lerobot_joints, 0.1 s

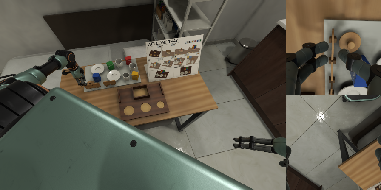R joints -8 90 143 84 -85 -37, 315 -325 340, 0 0 -100, 0 100 0, 126, tips 0 -75 146, 12 74 147, -12 74 147. L joints -10 61 73 64 -71 -158, 351 624 102, 0 0 -100, 79 61 0, 14, tips 0 16 145, 12 -15 146, -12 -15 146. Torso joints 859. Base. Camera 110 30 802, 42 22 -88, 46 -89 0
{"right_j1.pos": -8.1, "right_j2.pos": 90.4, "right_j3.pos": 142.5, "right_j4.pos": 83.9, "right_j5.pos": -84.8, "right_j6.pos": -37.2, "right_grip.pos": 100, "right_thumb_x.pos": 0.0, "right_thumb_y.pos": -74.9, "right_thumb_z.pos": 145.6, "right_index_x.pos": 11.5, "right_index_y.pos": 73.6, "right_index_z.pos": 146.7, "right_middle_x.pos": -11.5, "right_middle_y.pos": 73.6, "right_middle_z.pos": 146.7, "left_j1.pos": -10.3, "left_j2.pos": 60.6, "left_j3.pos": 72.9, "left_j4.pos": 64.4, "left_j5.pos": -71.5, "left_j6.pos": -157.9, "left_grip.pos": 11, "left_thumb_x.pos": 0.0, "left_thumb_y.pos": 16.4, "left_thumb_z.pos": 145.3, "left_index_x.pos": 11.5, "left_index_y.pos": -15.2, "left_index_z.pos": 146.1, "left_middle_x.pos": -11.5, "left_middle_y.pos": -15.2, "left_middle_z.pos": 146.2, "t1.pos": 859.4, "forward.pos": 0.0, "left.pos": 0.0, "turn_left.pos": 0.0}

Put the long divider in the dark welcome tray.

{"right_j1.pos": -8.1, "right_j2.pos": 90.4, "right_j3.pos": 142.6, "right_j4.pos": 83.9, "right_j5.pos": -84.8, "right_j6.pos": -37.1, "right_grip.pos": 100, "right_thumb_x.pos": 0.0, "right_thumb_y.pos": -74.9, "right_thumb_z.pos": 145.6, "right_index_x.pos": 11.5, "right_index_y.pos": 73.6, "right_index_z.pos": 146.8, "right_middle_x.pos": -11.5, "right_middle_y.pos": 73.6, "right_middle_z.pos": 146.8, "left_j1.pos": -8.1, "left_j2.pos": 57.7, "left_j3.pos": 71.8, "left_j4.pos": 61.2, "left_j5.pos": -72.5, "left_j6.pos": -157.3, "left_grip.pos": 11, "left_thumb_x.pos": 0.0, "left_thumb_y.pos": 16.3, "left_thumb_z.pos": 145.3, "left_index_x.pos": 11.5, "left_index_y.pos": -15.3, "left_index_z.pos": 146.1, "left_middle_x.pos": -11.5, "left_middle_y.pos": -15.3, "left_middle_z.pos": 146.1, "t1.pos": 859.4, "forward.pos": 0.1, "left.pos": 0.0, "turn_left.pos": 0.0}
